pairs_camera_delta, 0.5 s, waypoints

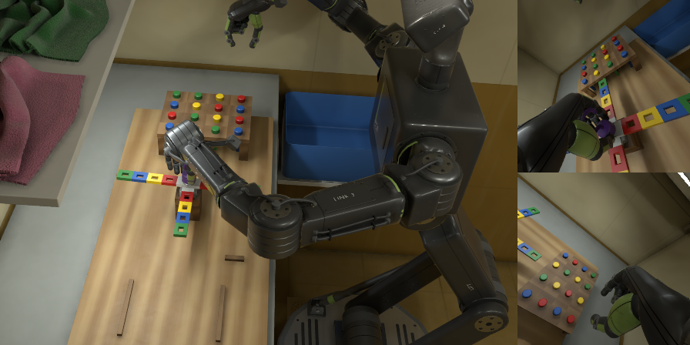R -43 -335 1670, -6 74 67, -100 -6 -2, 21, tips 15 21 125, 15 72 125, 6 43 74, -10 40 66, -21 39 59. L -160 8 1496, -7 74 67, 13 67 -73, 22, tips 17 -33 123, 22 -72 125, 3 -70 125, -13 -66 121, -28 -68 110. Base. Camera 1161, 6 -74 -67

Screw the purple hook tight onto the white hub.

R: position x=+0 y=-1 z=+0 grip=+1 thumb thumb_x=+0 thumb_y=+0 thumb_z=+0 index index_x=+0 index_y=+0 index_z=+0 middle middle_x=+0 middle_y=+0 middle_z=+1 ring ring_x=+0 ring_y=+0 ring_z=+0 little little_x=+0 little_y=+0 little_z=+0 | L: position x=+0 y=+2 z=+1 rotation rx=-1.5 ry=+18.0 rz=+15.6 grip=-14 thumb thumb_x=-1 thumb_y=-26 thumb_z=-11 index index_x=-2 index_y=+16 index_z=-4 middle middle_x=+2 middle_y=+10 middle_z=-3 ring ring_x=+0 ring_y=+0 ring_z=+0 little little_x=+0 little_y=+0 little_z=+0 | base forward=+0 left=+0 turn_left=+0.0
